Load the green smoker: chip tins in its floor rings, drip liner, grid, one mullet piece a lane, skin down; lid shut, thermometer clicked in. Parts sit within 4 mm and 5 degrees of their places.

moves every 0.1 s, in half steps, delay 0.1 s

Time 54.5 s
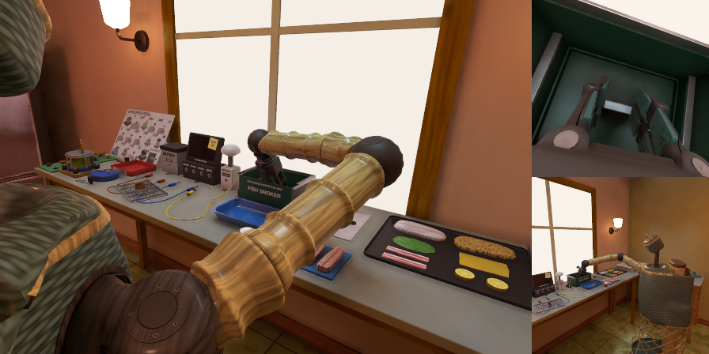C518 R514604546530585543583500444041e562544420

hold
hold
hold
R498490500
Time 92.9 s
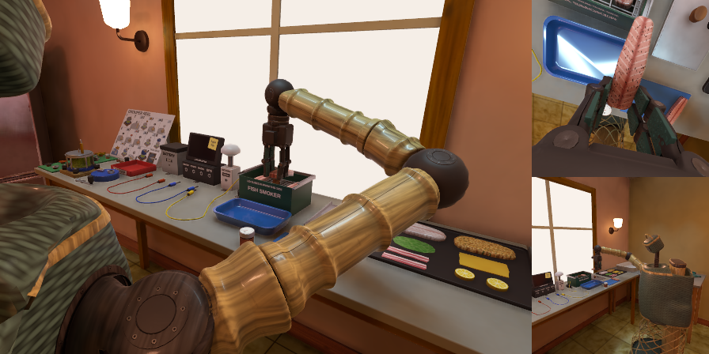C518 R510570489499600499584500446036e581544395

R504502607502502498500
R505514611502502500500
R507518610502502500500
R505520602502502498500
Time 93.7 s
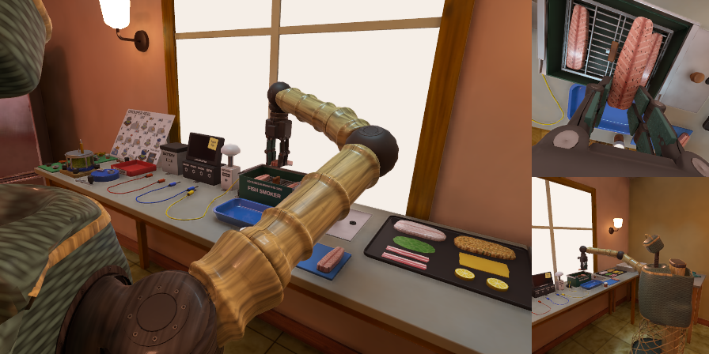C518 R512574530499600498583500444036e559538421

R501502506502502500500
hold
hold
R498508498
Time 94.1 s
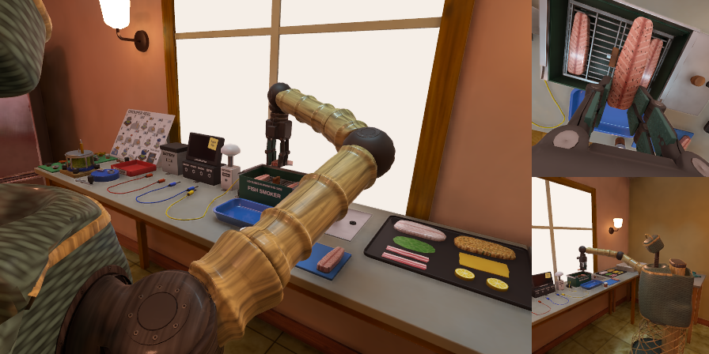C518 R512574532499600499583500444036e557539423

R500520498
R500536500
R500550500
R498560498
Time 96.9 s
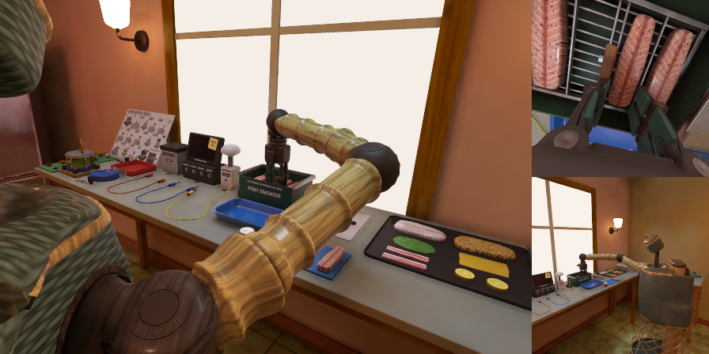C518 R512596532500600499583499444040e561547422

R507442477500500500508
R515448455
R522464432
R527484411
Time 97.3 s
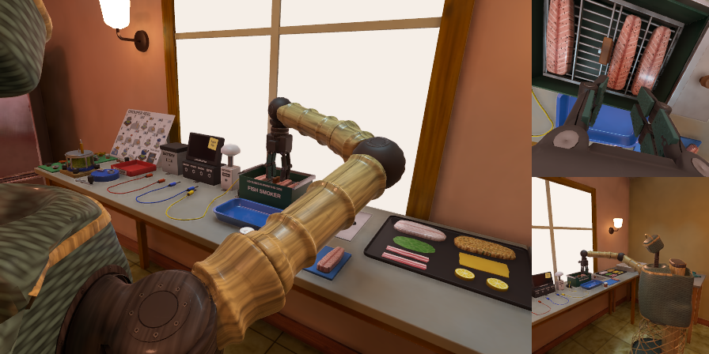C518 R514585526500600499583500444048e564544418

R531498400500502500500
R533512398e566522417
R533518398
R533526398
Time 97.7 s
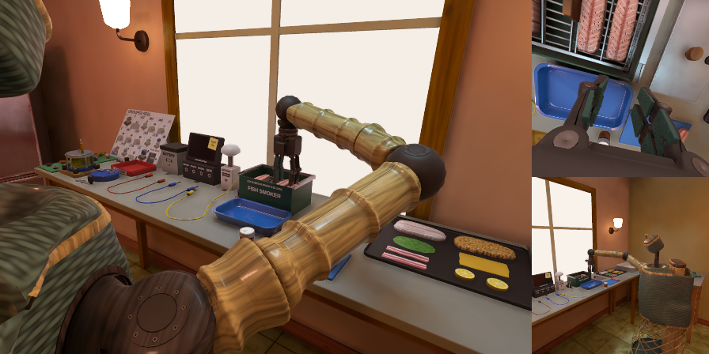C518 R521584506500600500582500443048e577545402

R533528398498502500500
R531530400
R531530400
R531532400e543544411
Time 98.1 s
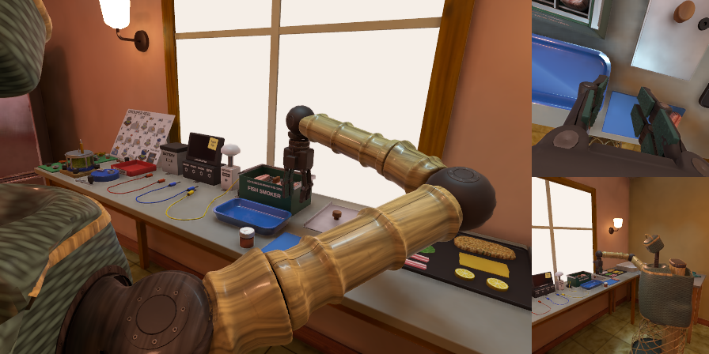C518 R528590484501600501582500442048e589551382

R531532400498502500500
R533532400
R533532398
R531530398
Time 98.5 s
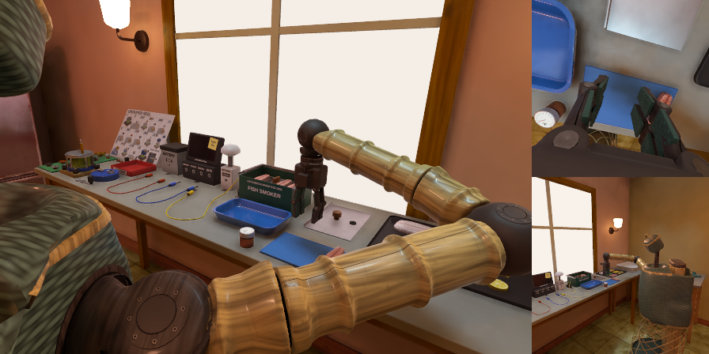C518 R535596463501600501581500442048e597560362

R531530400498502500500
R531530408
R526526417
R517518441
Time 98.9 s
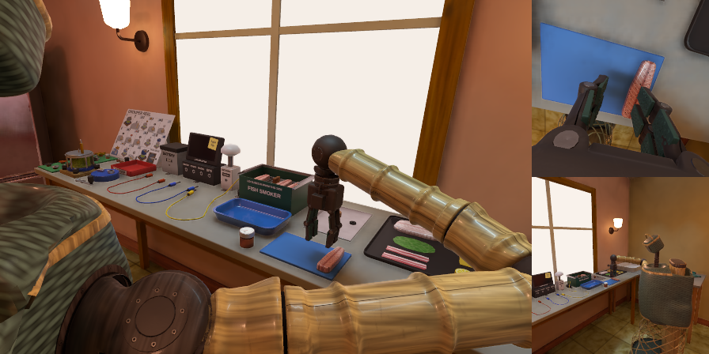C518 R542603441500600500581500441048e602570340

R510512462
R506506483
hold
R498498500500500500500
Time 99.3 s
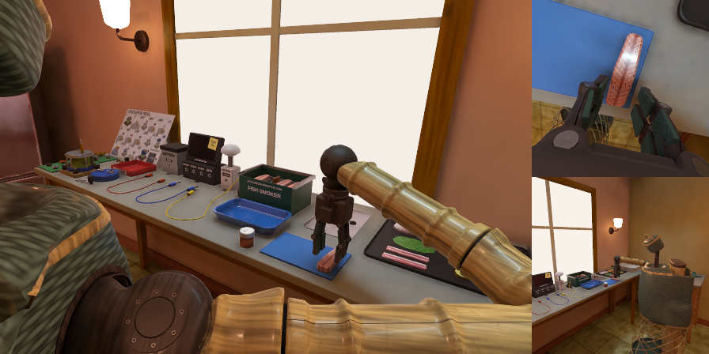C518 R545606432500600500581500441048e602576330

hold
hold
hold
R495502497500500500497
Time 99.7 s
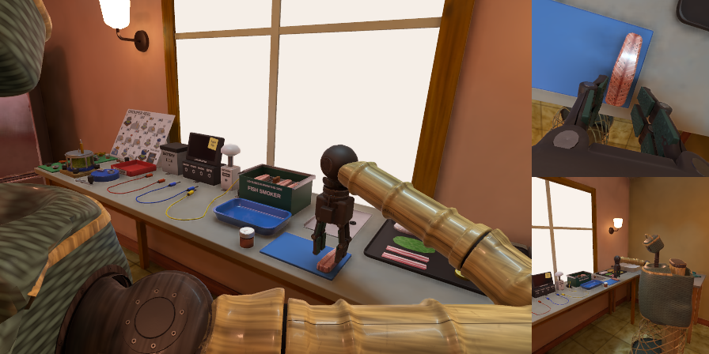C518 R545606432500600500581500441048e602576330

R491506491
R488512488
R486516490
R491520491
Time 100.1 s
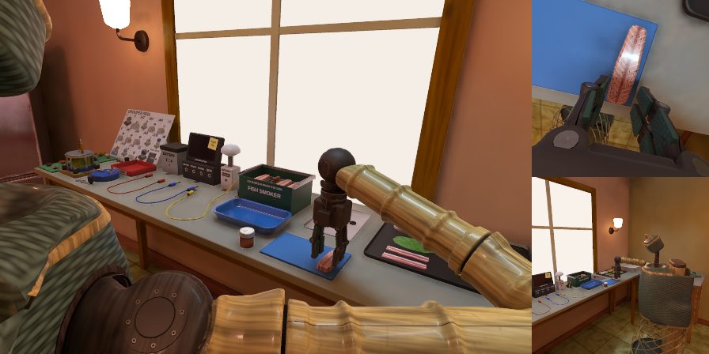C518 R543608430500600500581500441045e602577329

R493522495
R495522497
R498518500
R500512500
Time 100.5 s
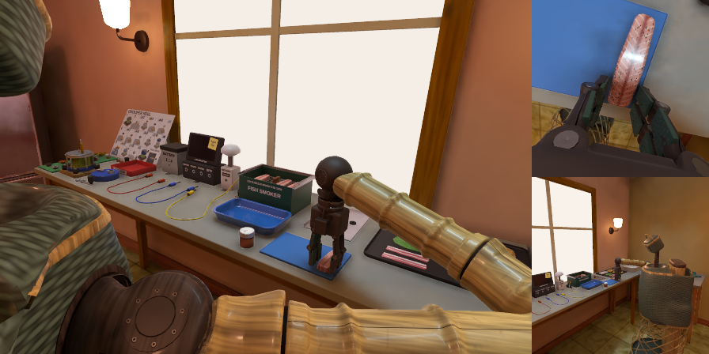C518 R542613429500600500581500441045e602578328

R500508500
hold
hold
R498498500500500500490
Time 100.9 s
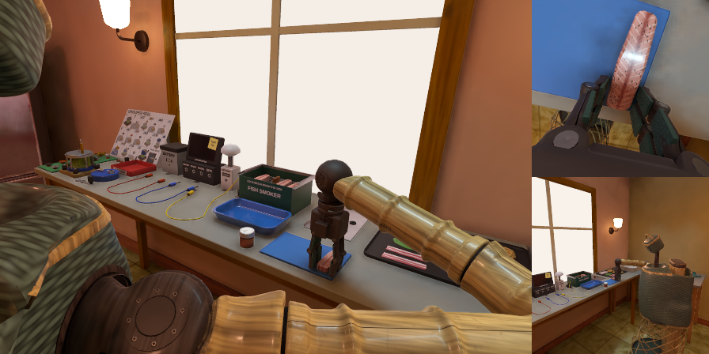C518 R542614429500600500581500441045e602578327

hold
hold
R498500500500500500497
hold
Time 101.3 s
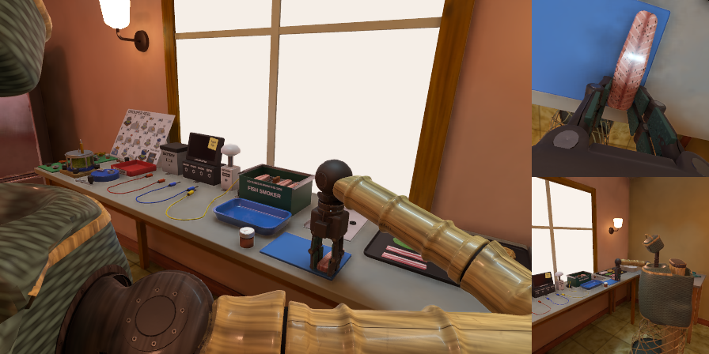C518 R542614429500600500581500441036e602578327

hold
R500500500500500500508
hold
hold
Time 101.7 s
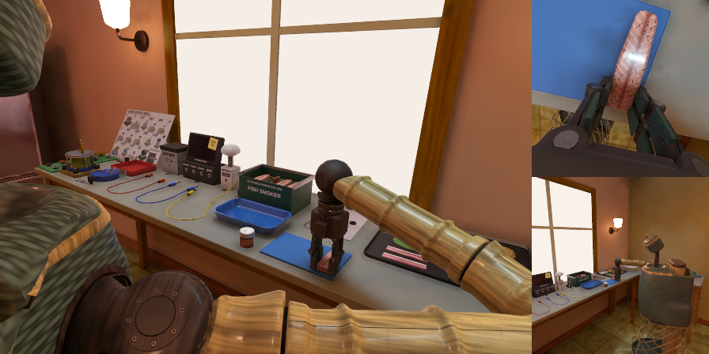C518 R542614429500600500581500441036e602578327

hold
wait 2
R498486500
R498468502
R494446513
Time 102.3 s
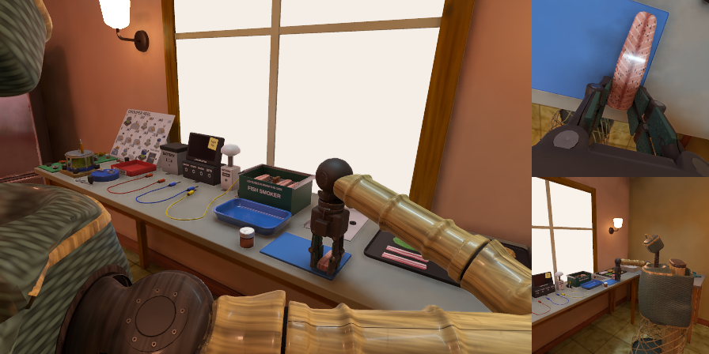C518 R542612429500600500581500441036e602578327

R486432528
R477430552
R471432573e493450590
R466438586500498500500e487446599
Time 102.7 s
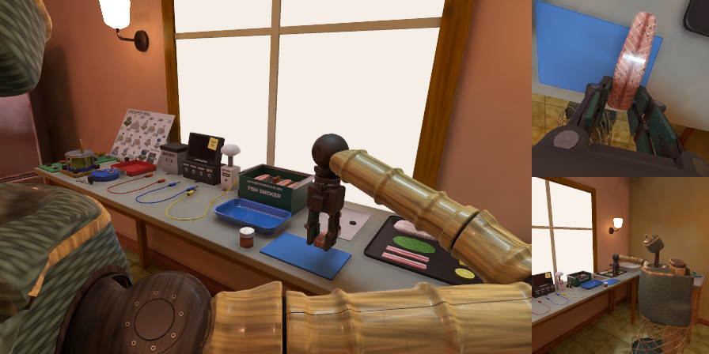C518 R539598438500600500581500441036e602571337

R465442588e480442598
R465440590e476442595
R463442591e472446593
R463442591e467450592
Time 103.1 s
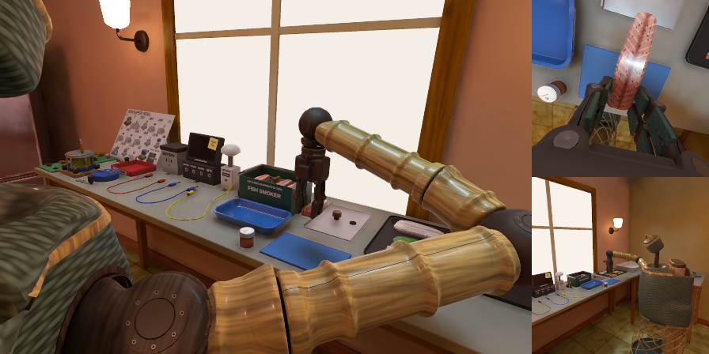C518 R532585457500600499581500441036e598559358

R465444590502498500500
R465446590
R463448592
R462462595
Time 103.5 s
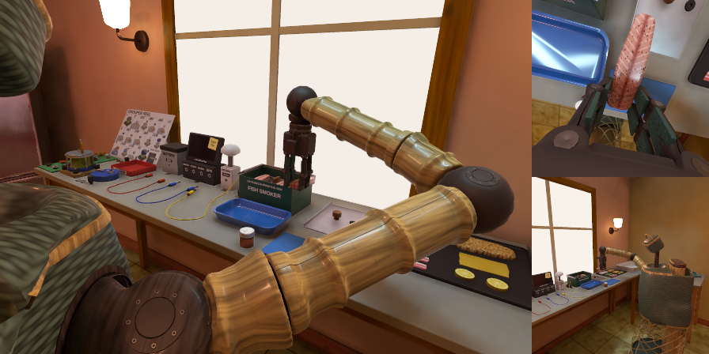C518 R524573477499600499582500442036e590548378

R462480597
R463496601e448482583
R461506603502498500500e444490585
R459512605e440490584
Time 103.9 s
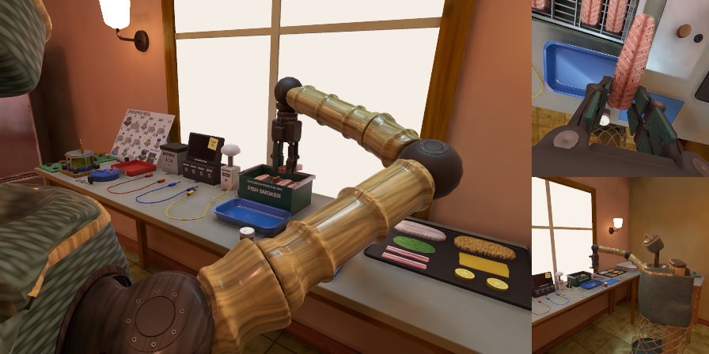C518 R516570499499600499582500442036e578540397

R461514605e437492580
R461514603e433496581
R461514603
R464512596504498497500
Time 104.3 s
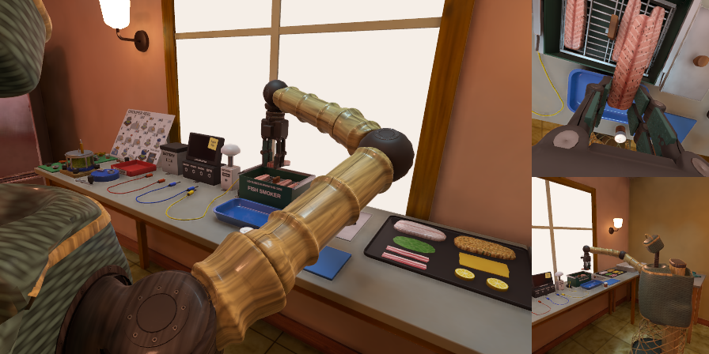C518 R507572521499600499582500443036e564539415

R467510588
R477508564
R486506541502500500500
R496502517
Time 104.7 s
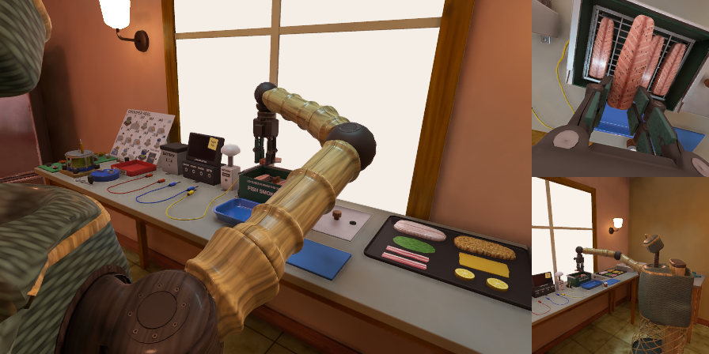C518 R501575538500600499583500444036e549538429

hold
hold
R500498500
R498500500
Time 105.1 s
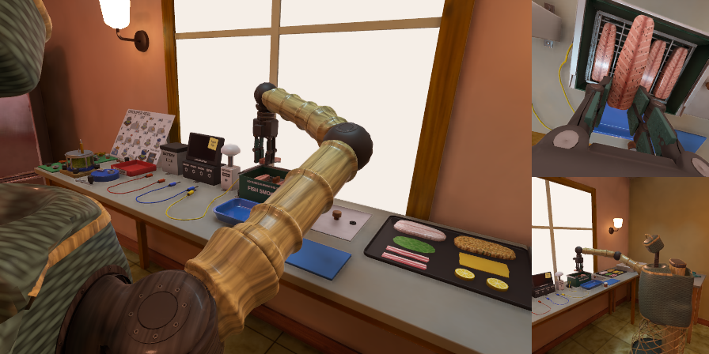C518 R501575539500600500583500444036e548538431

R498508498
R500518498
R502534498
R500550498
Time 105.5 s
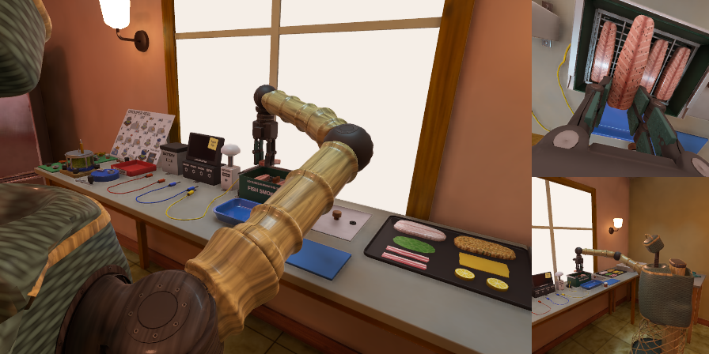C518 R501577539500600500583500444036e548539431

R500560498
R500562500e512532502
R498554500e510530502
R498544500
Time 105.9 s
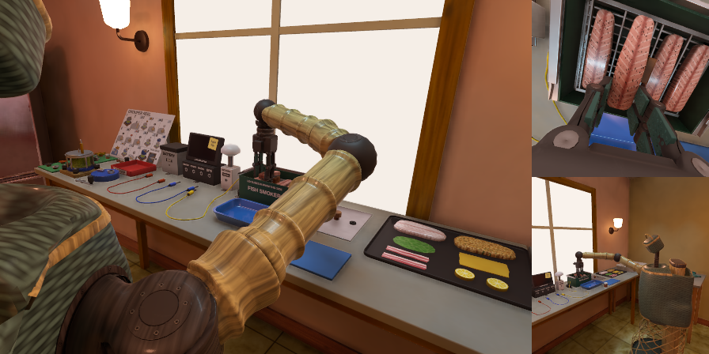C518 R501590539500600500583500444036e551545431

R500530498
R500520500
R500512500
R500508500
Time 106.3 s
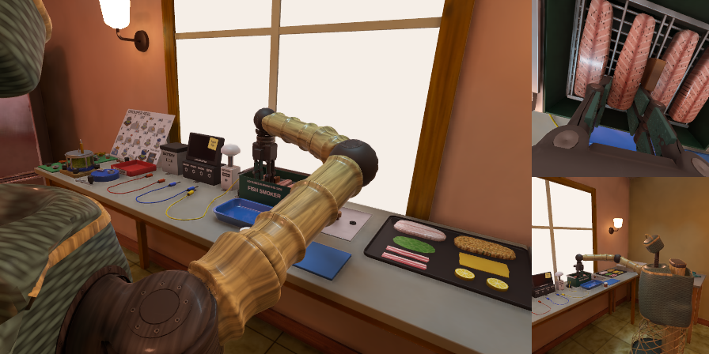C518 R501597539500600500583500444036e552548431

hold
hold
hold
R498500500500500500510
R498500500500500500504
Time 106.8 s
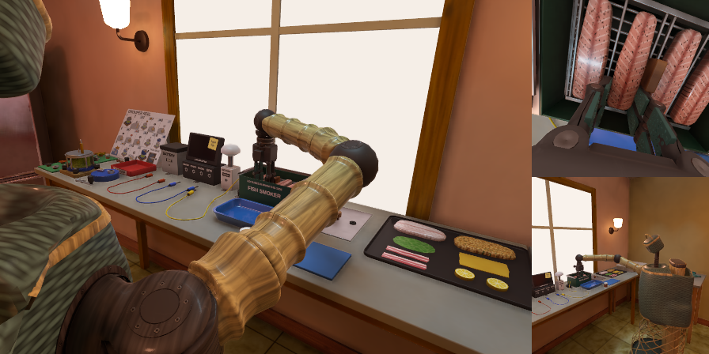C518 R501598539500600500583500444036e552549431

hold
hold
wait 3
R500496498
R500490498
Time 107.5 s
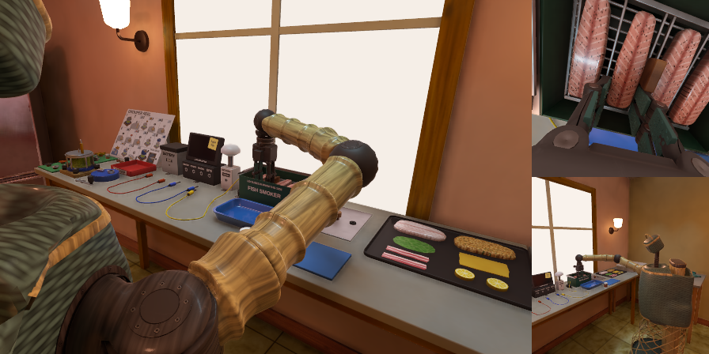C518 R501598539500600500583500444040e552549431

R500480500
R500468500
R507450495502502498500
R521436489505504495514
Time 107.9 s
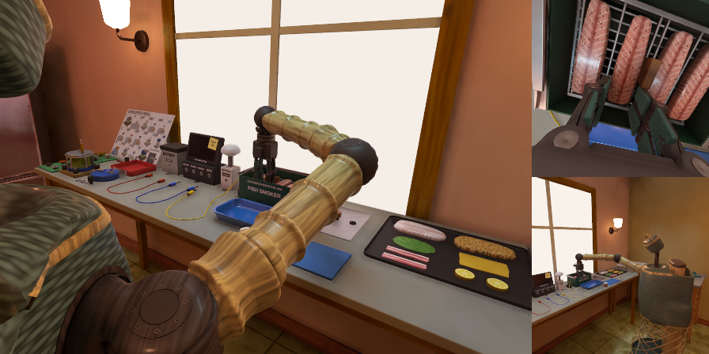C518 R501594539500600500583500444040e552547431

R545440479511508490500
R570458469512512486500
R589474460516516483500e561490436
R599482457520518483500
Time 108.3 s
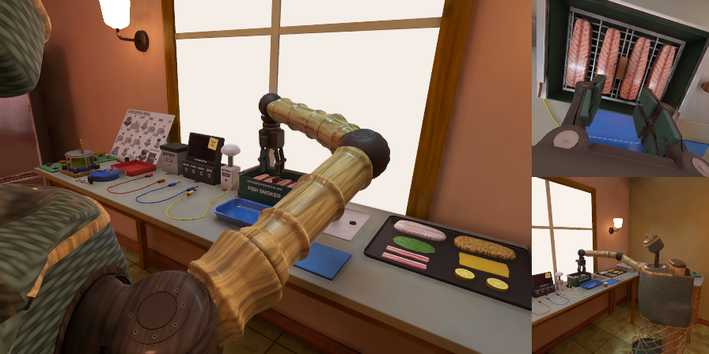C518 R511582535507600506579499439054e557540423

R602486454520518483500
R600484455519518481500
R598486455519520481500
R599492457519520481500e550510432
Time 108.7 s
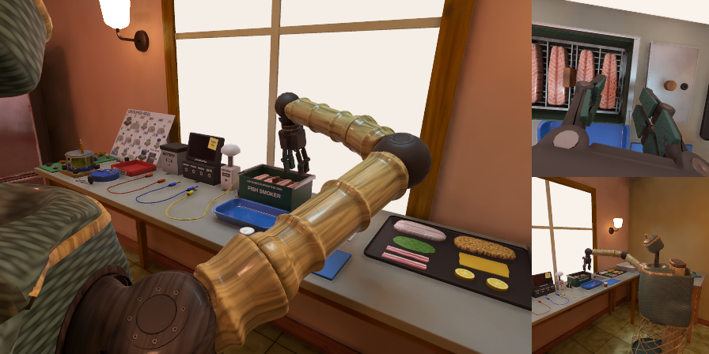C518 R533579525521596519570499429054e572540407

R591510460517518479500e545520439
R583534463515518478500
R572558469515520478500
R563574472515520478500
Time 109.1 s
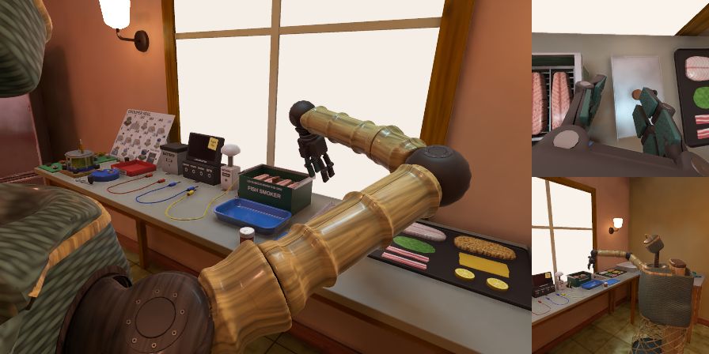C518 R553581516539588528559499419054e582543392

R555580476513518478500
R547576479511516480500
R534556483508512485500
R521532489505508491500
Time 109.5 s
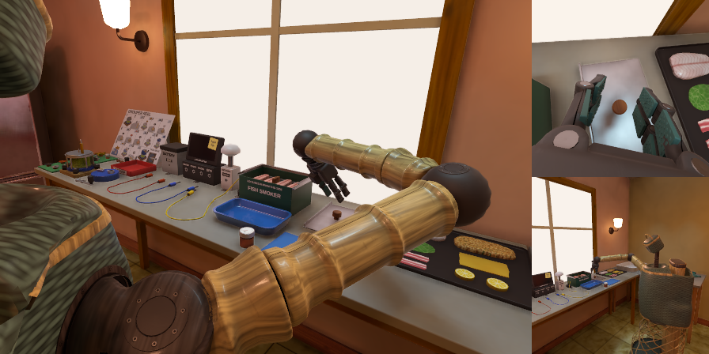C518 R566598511556578530547500412054e587550386

R507514495503504495500
hold
hold
hold
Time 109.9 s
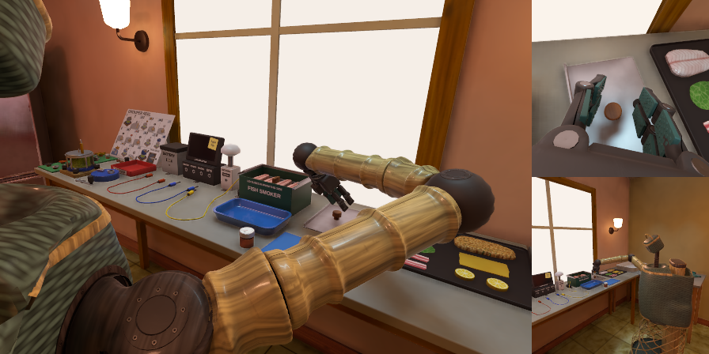C518 R569603509560574530544500410054e588551385

hold
R492488503498498502460
R481476509497494507460
R464458518494490511460
R451442526490488514479e482480527
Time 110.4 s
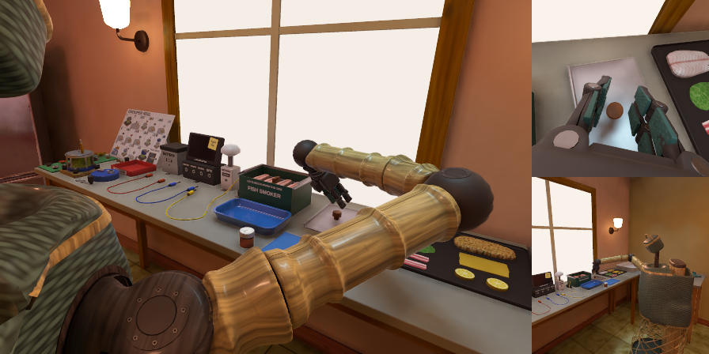C518 R567600510558576530546500411028e587550386

R440428531488486516500
R434426534487484520500
R429436539487484520500
R421454542487484518500
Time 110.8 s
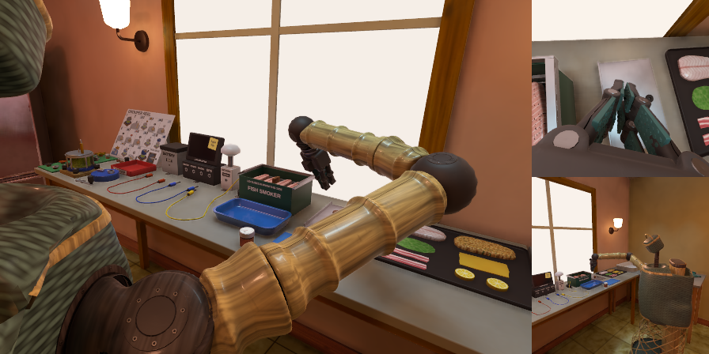C518 R555586517545585528555499416004e582544393

R414480547484484517500
R408496550484482517500
R407508552484482517500e446500573
R406508550484484517500e444506573
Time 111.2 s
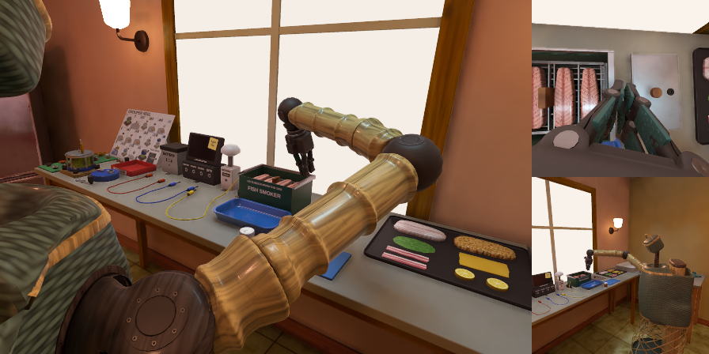C518 R537581527530593523565498424004e572539406

R405512551484484517500
R405510553484484517500
R405510553484484517500
R406510550484484517500
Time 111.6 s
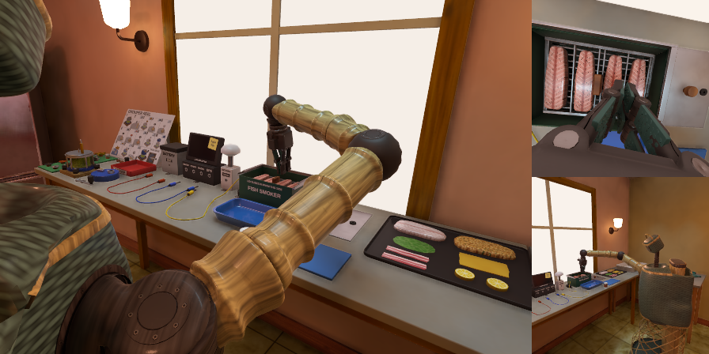C518 R517583538515598513574497433004e558540423

R412510546484484515500
R423508540488486514500
R444504531491490509500
R466504519495494505500
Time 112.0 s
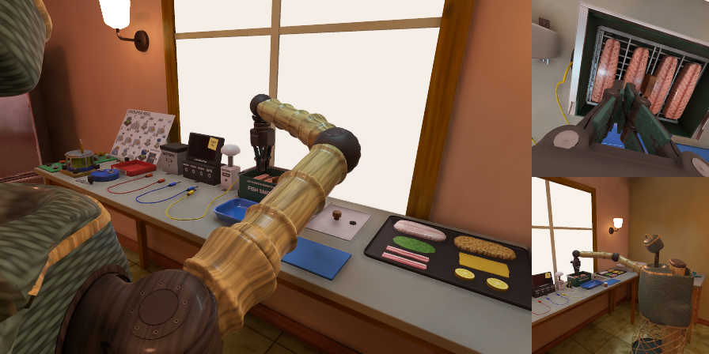C518 R498585549503600502581499442004e541543437

R483502509498498502500
hold
hold
hold
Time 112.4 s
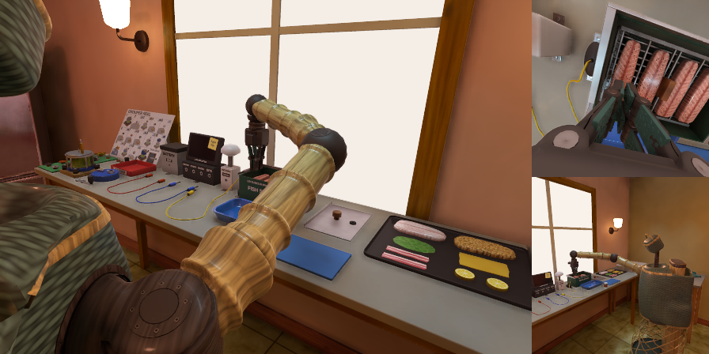C518 R493586551500600500583500444004e536543441

R501506504
R503512508
R508524513500502500500
R511534517
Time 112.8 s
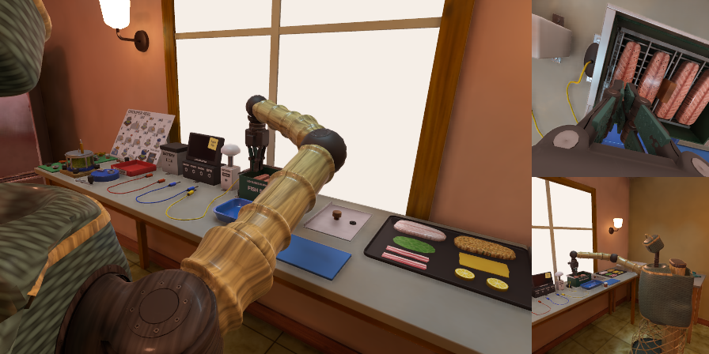C518 R493587552500600500583500444004e536544441

R508536515500502500500
R506530511
R503520506e502518502
R500512502
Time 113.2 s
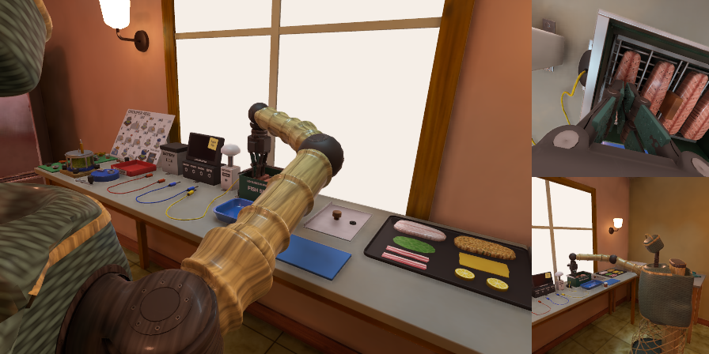C518 R496594555500600500582500443004e535548443

R502506500
R502506498
R504506497500498500500
R504504497
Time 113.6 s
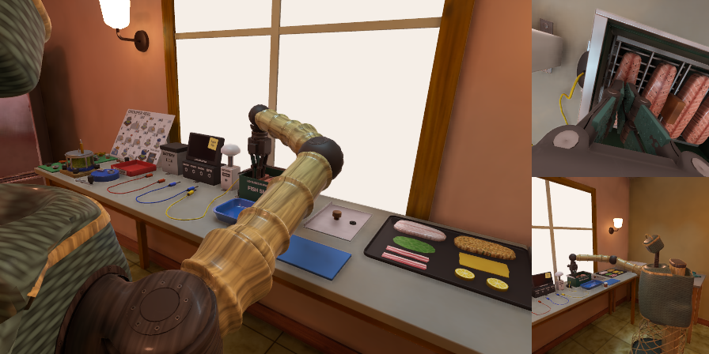C518 R496595556500600500582500443004e536549443

R504500497500498500500
R502494498
R502484500
R500474500
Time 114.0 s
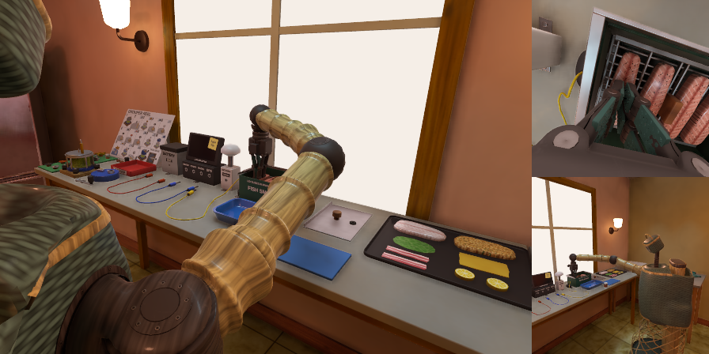C518 R496595555500600500583500444004e536549442

R498474498
R498482498
R500490500
hold
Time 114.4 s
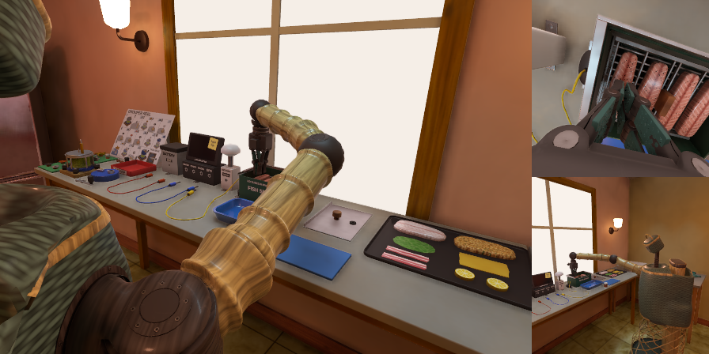C518 R497590555500600500583500444004e535547442

hold
hold
R502490498
R505480495502502498540
R522470485505504495540
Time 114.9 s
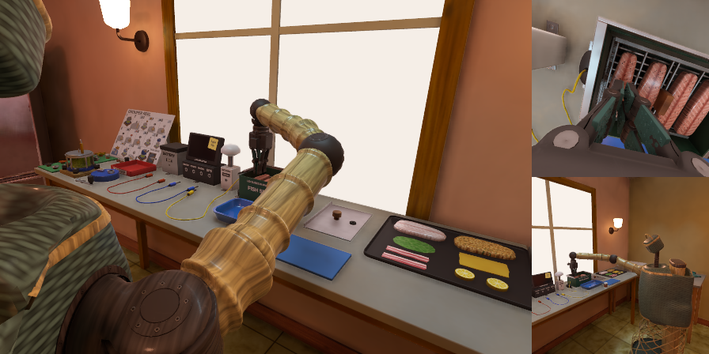C518 R497589555500600500583500444004e535546442

R539468474507506493540
R561474461511510490536
R576482452514514488500
R585486447516516485500
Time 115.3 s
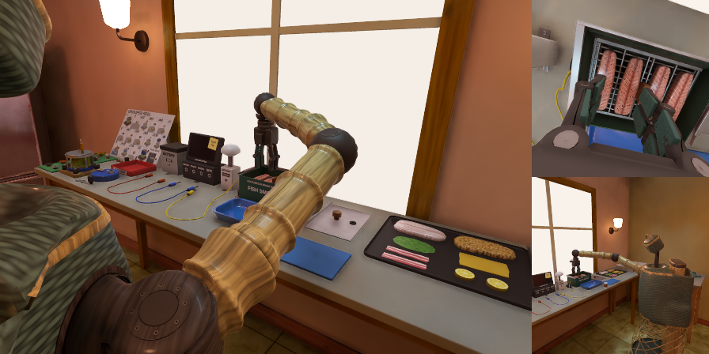C518 R505583550505600505580499440053e544542435

R587486444516516483500
R585488445516516483500e574496428
R585488445516516485500
R587488444514516486500
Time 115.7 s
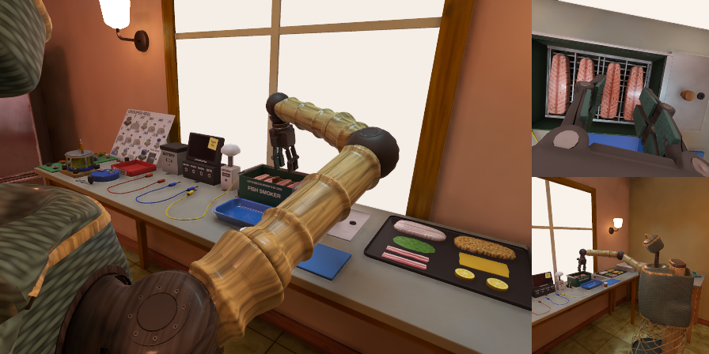C518 R524581538518597517572498431054e561539419

R585490445514514484500
R583494447516514483500
R581504447516516483500
R574524452514516484500
